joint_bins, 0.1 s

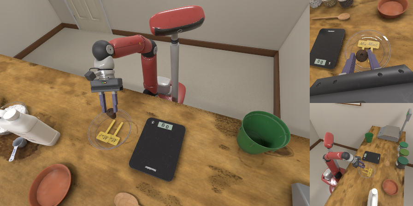R joints 16 -14 11 78 -158 -75 -25, 452 64 1027, 65 27 -71, 38 -93 0, 35. Torso joints 189. Camera 655 407 1499, -50 -32 -81, -40 91 -11

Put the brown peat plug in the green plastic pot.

127 127 132 128 128 129 131 78 128
